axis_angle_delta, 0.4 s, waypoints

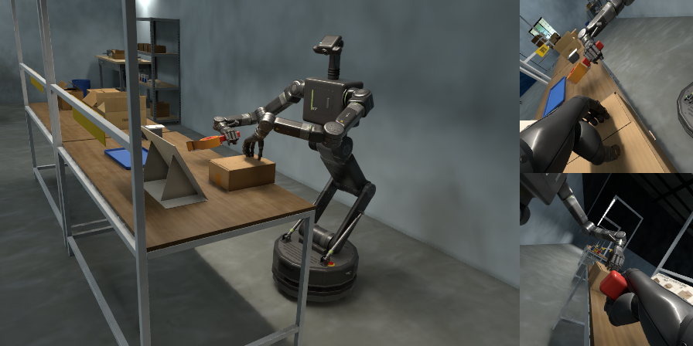R 387 -333 869, 2 63 -78, 25 75 61, 0, tips 16 59 103, 20 36 75, 6 34 74, -9 28 72, -22 40 101. L 490 -33 899, 1 0 -100, 9 100 0, 51, tips 15 -14 125, 21 -79 126, 4 -80 125, -13 -81 122, -27 -83 109. Base. Camera 1749 1498 1491, -61 -72 -32, -77 63 5

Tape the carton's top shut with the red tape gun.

right position: 4.0 1.5 5.6; rotation: 0.79 0.35 -0.50 18.1; thumb: 0.4 2.0 -2.6; index: 0.0 0.0 -0.5; middle: 0.0 0.0 -0.4; ring: 0.0 0.1 -0.7; little: 0.1 -0.4 -0.4
left position: 0.0 0.3 -0.8; rotation: 0.56 0.77 0.31 0.3; gripper: 5.2; thumb: 0.1 0.1 0.0; index: 0.0 0.0 0.0; middle: 0.0 0.0 0.0; ring: 0.0 0.0 0.0; little: 0.0 0.0 0.0
base: 0.0 0.0 0.0
